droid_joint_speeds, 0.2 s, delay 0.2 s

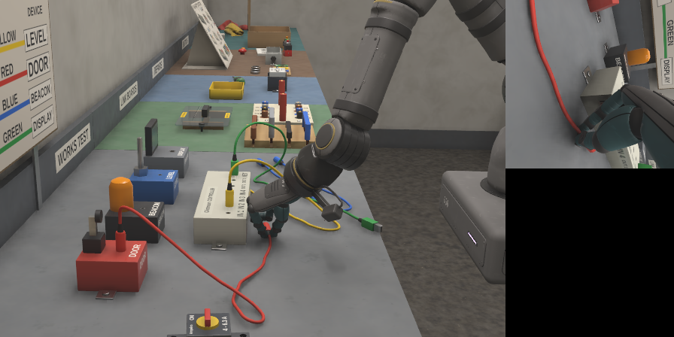R joints 4 34 22 124 74 -44 -78, 475 16 872, -1 -46 -89, 100 -5 1, 0, tips 10 31 105, 14 45 106, 5 36 55. Torso joints 588. Base. Camera 474 1023 1290, 3 -96 -29, -100 -3 1

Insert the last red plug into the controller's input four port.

[-0.02, 0.02, 0.02, -0.07, 0.23, -0.09, -0.03, 0.90, 0.000, -0.016, 0.000, -0.003, 0.018, 0.000, 0.000, 0.000, 0.005, 0.000, 0.000, 0.000, 0.00]
